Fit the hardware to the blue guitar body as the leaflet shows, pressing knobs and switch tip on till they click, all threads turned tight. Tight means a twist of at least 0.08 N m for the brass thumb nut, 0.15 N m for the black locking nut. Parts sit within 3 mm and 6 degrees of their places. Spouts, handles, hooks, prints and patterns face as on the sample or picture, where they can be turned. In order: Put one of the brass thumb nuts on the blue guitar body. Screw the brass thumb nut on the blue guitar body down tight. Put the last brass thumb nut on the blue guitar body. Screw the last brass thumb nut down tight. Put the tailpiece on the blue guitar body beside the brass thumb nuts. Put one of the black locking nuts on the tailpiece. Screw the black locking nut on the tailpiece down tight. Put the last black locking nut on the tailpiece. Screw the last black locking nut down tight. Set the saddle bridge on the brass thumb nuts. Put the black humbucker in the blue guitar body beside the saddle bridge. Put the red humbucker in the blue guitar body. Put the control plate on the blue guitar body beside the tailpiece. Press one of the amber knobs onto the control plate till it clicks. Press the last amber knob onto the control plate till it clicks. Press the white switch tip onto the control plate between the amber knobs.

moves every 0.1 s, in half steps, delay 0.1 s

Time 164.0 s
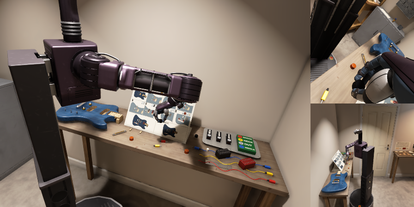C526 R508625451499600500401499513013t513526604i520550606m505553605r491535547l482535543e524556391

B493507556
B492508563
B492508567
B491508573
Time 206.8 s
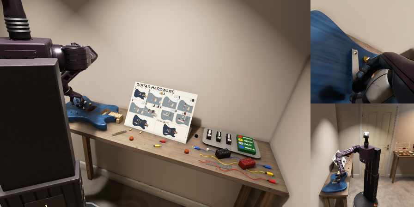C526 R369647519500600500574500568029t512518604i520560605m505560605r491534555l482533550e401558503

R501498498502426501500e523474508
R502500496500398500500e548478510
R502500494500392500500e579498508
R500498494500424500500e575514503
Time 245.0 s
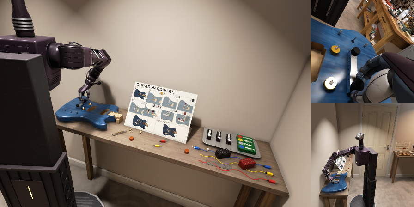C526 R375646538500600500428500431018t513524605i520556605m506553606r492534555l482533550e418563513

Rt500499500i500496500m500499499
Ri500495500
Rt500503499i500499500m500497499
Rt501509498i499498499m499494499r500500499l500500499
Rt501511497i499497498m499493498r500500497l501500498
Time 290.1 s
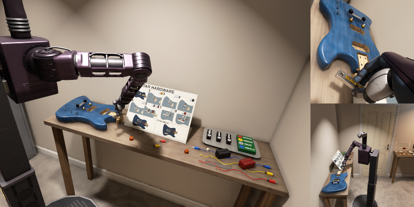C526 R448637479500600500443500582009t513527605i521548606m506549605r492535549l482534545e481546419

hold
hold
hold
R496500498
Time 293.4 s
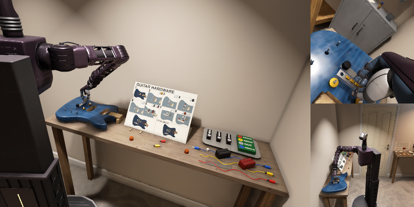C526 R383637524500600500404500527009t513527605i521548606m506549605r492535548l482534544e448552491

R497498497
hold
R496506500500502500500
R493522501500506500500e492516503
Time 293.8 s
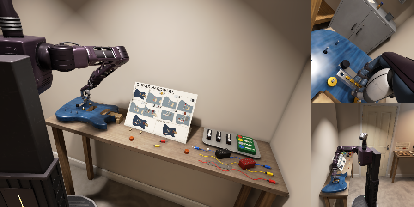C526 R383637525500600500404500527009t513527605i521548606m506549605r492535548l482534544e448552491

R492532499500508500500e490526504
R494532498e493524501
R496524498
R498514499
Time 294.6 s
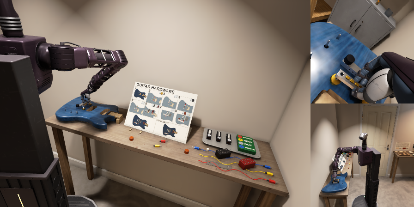C526 R383645525500600500405500530009t513527605i521548606m506549605r492535548l482534544e446558491

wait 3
R497500497
R497504497
R497506497
R498506499
R498506499
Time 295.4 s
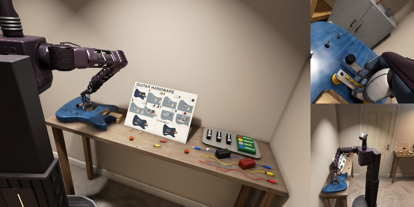C526 R382646525500600500405500530009t513527605i521548606m506549605r492535548l482534544e446559491

hold
hold
hold
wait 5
R496504498
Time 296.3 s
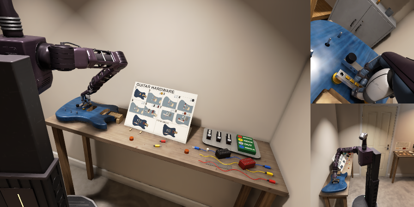C526 R382647525500600500405500530009t513527605i521548606m506549605r492535548l482534544e446559491

R496510498
hold
R498504499
hold
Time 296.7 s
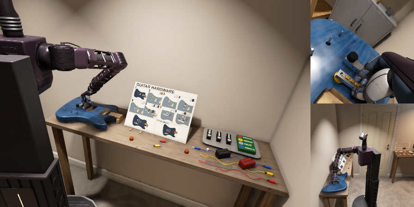C526 R382648525500600500405500531009t513527605i521548606m506549605r492535548l482534544e446561491

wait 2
Rt501506498i499498499m500498499
Rt500499500i500499500m500499500
Rt500498500i500502500m500502500
Rt500496500i500504500m500504500
Rt500495499i500508499m500507499r500500502l500500501
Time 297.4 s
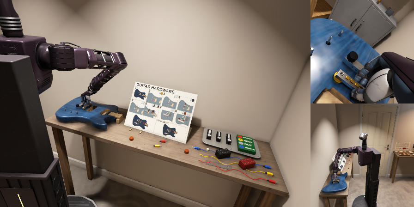C526 R382648525500600500405500530014t513524605i521550606m506550605r492535548l482534544e446561491

Rt500497500m500505500r500500503l500500502
Rt500501500i500503500m500502500l500499503
Rr500500503l500500503
R497490497i499499500l500500501
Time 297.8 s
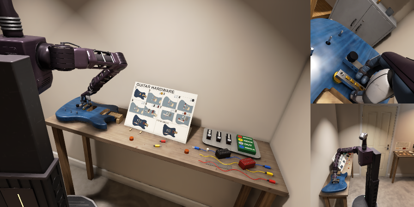C526 R382648525500600500405500530020t513523605i521555606m506555605r492535552l481534547e446561491

R497472497l500500501e510482498
R498454488t500490500i500511500m500511500r500499503l501499503e524474489
R501442468t500478499i500523500m500523500e537470479
R505450437t500470499i500528500m500530500r500499502e550482465
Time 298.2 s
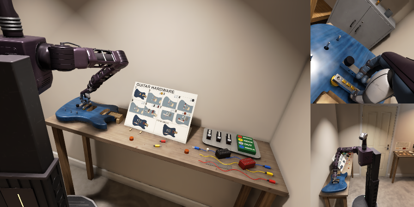C526 R382642524500600500405500530029t513519605i520561606m506560605r492535554l482533549e447558490

R509472408e559508447
R510492395i500510499
R510498400i500504499
R504500428
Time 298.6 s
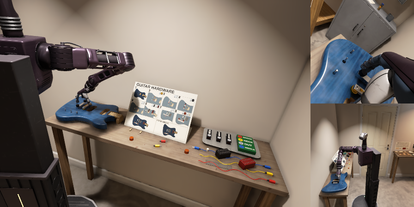C526 R385637505500600500405500531081t513492604i520586605m506586605r492534555l482533550e460560478

R500500463500500500500
hold
hold
hold
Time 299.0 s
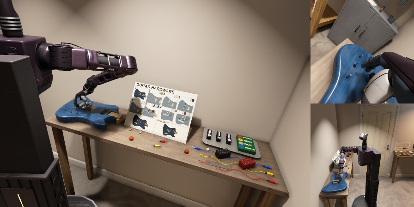C526 R385637500500600501405499531081t513492604i520587605m506587605r492534555l482533550e462561475

hold
hold
B500498498
B502494492
B504487482
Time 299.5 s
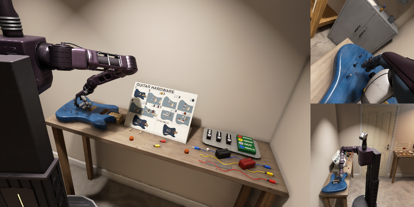C526 R386637500500600500405500531081t513492604i520587605m506587605r492534555l482533550e464561475

B506480471
B508472462
B510465453
B511459445
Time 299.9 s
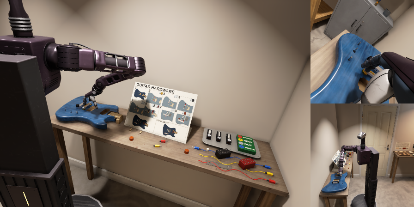C526 R406637500500600500409500541081t513492604i520587605m506587605r492534555l482533550e480561467

B512454438
B513449431
B514445424
B514442420
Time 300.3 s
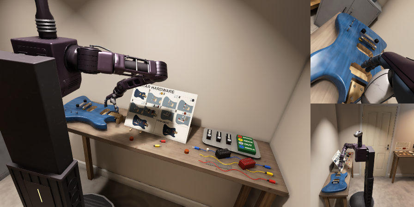C526 R443637495500600500418500558081t513492604i520587605m506587605r492534555l482533550e510561448

B514439417
B514437415
B515437414
B515437414
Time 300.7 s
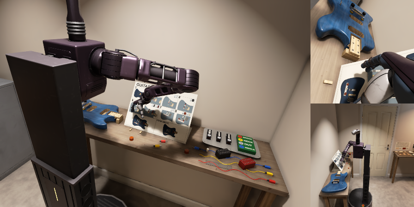C526 R487637478500600500435499576081t513492604i520587605m506587605r492534555l482533550e540561417

B515438416
B514440418
B514443422
B513446427
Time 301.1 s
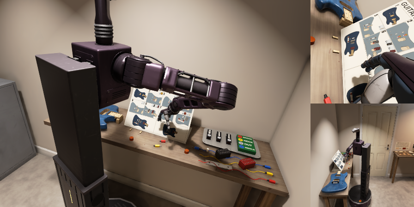C526 R524637453500600500454499589081t513492604i520587605m506587605r492534555l482533550e561561380

B512451435
B511457441
B510463448
B509469457
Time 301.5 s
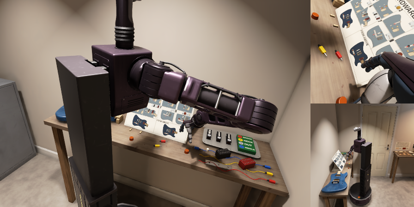C526 R547637428500600501470499595081t513492604i520587605m506587605r492534555l482533550e572561351

B507475466
B505482476
B503490486
hold
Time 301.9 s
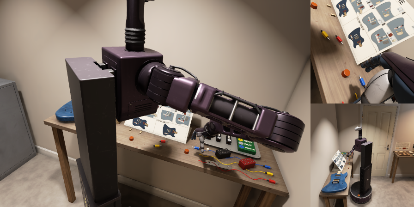C526 R556637416500600501477499597081t513492604i520587605m506587605r492534555l482533550e574561339

hold
hold
hold
hold
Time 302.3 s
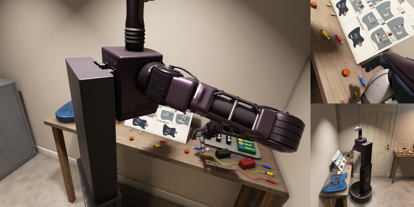C526 R556637417500600500478500597081t513492604i520587605m506587605r492534555l482533550e574561337

hold
hold
hold
hold
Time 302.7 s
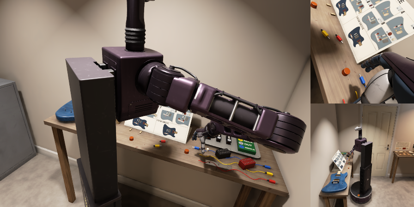C526 R556637416500600501478499597081t513492604i520587605m506587605r492534555l482533550e574561337

hold
R522500509500514500500
R544500519500528500500
R558500522500538500500
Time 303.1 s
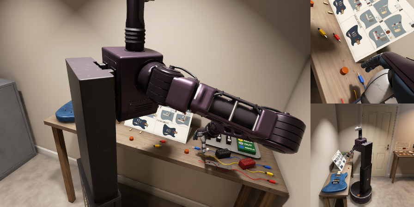C526 R560637418500600500486500599081t513492604i520587605m506587605r492534555l482533550e574562337

R558500522500538500500
R560498523498538499500
R559498525500538500500
R559498525501538498500
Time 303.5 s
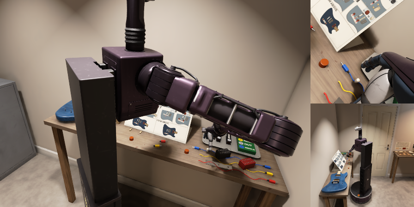C526 R572637422500600500512500599081t513492604i520587605m506587605r492534555l482533550e574565339

R558500522501538498500
R558500522500538500500
R560500523500538500500
R559498525501538498500
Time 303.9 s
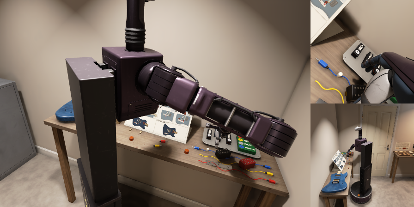C526 R584637426499600500537500593081t513492604i520587605m506587605r492534555l482533550e574568342

R557498524501538498500e505508528
R558498522501538498500
R556500522498542499500
R535500515498558499500
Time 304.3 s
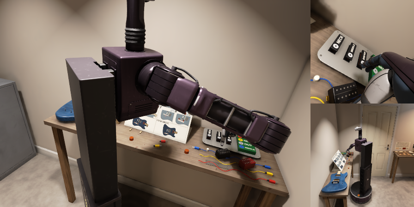C526 R594637430500600500557500582081t513492604i520587605m506587605r492534555l482533550e575570347

R514498508500578500500
R499498502501592498500
R496498500501590498500e492534551
R496500500499560497500
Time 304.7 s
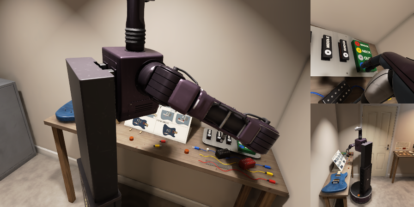C526 R598637431499600500593500536081t513492604i520587605m506587605r492534555l482533550e574577356

R496500500499526497500
hold
R496498500500500500500
hold
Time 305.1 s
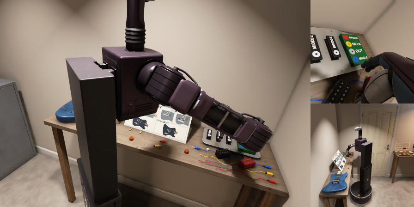C526 R598638431501600500597499524081t513492604i520587605m506587605r492534555l482533550e573578358

hold
R497526501
R497552501
R496568500
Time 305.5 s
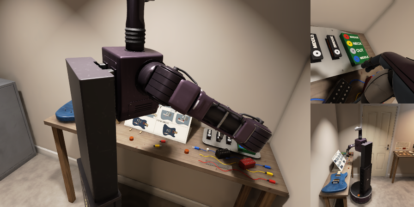C526 R598640431500600500597500525081t513492604i520587605m506587605r492534555l482533550e573579358

R496562500
R496540500
R498516499500500500500
hold
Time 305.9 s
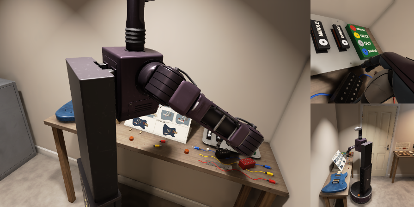C526 R597651431500600500597500525081t513492604i520587605m506587605r492534555l482533550e570585360

hold
hold
R500516500
R500532500
R497540501e493512510
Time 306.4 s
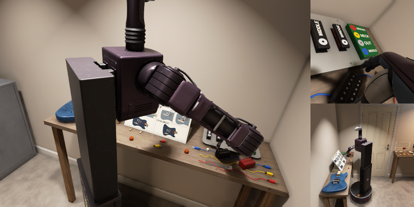C526 R598653431500600500597500524081t513492604i520587605m506587605r492534555l482533550e569586361

R497532501
R497518501
hold
hold
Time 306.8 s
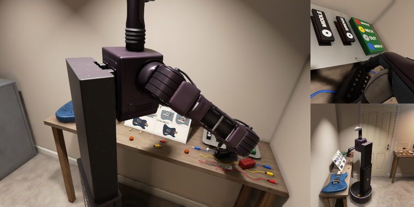C526 R598658431500600500597500525081t513492604i520587605m506587605r492534555l482533550e569588362

Rt500507501i500495501m499495500
Ri500494501
Ri500495500m500495500
Rt500503500i500497500m500495500
Rt500503500i500497500m500495500
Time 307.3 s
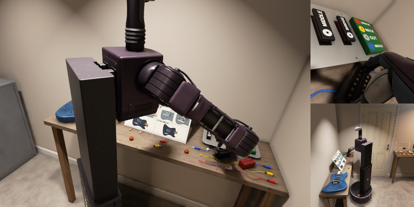C526 R598658431500600500597500525070t513498605i520581605m505581605r492534555l482533550e569588362

Rt500498500i500496500m500499500
Rt500499500i500501500
Rt500509501i500499500m500497500r500500499l500500499
Rt500518501i499494501m500492500r500500497l500500498
Rt500523500i499489501m500489499
